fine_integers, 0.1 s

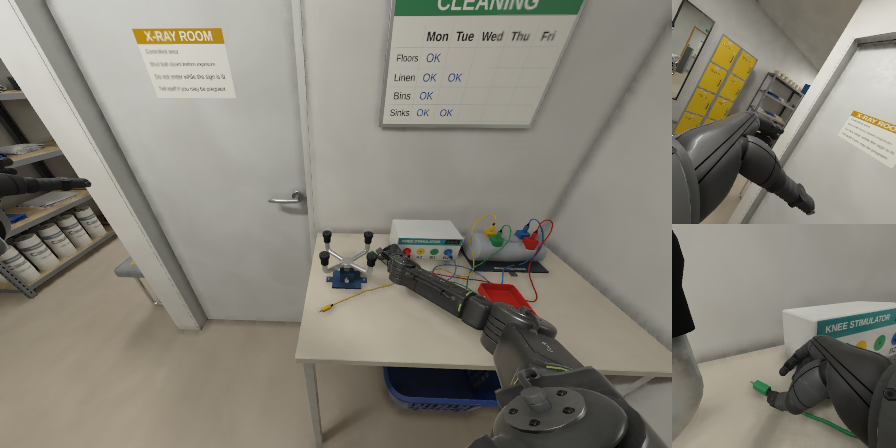R 634 -507 39, 75 11 -66, 32 -93 21, 14, tips 13 20 104, 12 58 106, 6 36 62, -9 34 56, -18 33 50. L 578 175 494, 86 -48 -18, -51 -83 -23, 81, tips 13 10 103, 18 -89 104, 3 -89 105, -11 -90 102, -24 -88 86. Base. Head -28 33. Camera 132 -43 604, 74 -39 -55, -47 -88 0
63408,-50710,3894,27471,5879,12789,1419,1256,2030,10430,1249,5797,10556,568,3621,6242,-871,3358,5591,-1813,3308,5035,57837,17461,49351,21307,-8304,18864,8060,1267,1031,10331,1773,-8901,10426,333,-8950,10526,-1054,-9011,10209,-2362,-8788,8574,0,0,0,-4876,5753

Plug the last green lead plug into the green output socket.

64523,-50570,3485,27472,5872,12788,1021,1306,2380,10380,1299,5297,10457,561,3641,6223,-875,3401,5561,-1789,3311,5037,57854,17469,49345,21302,-8296,18863,8060,1267,1031,10331,1773,-8901,10426,333,-8950,10526,-1054,-9012,10209,-2362,-8788,8574,-5,-3,4,-4854,5776
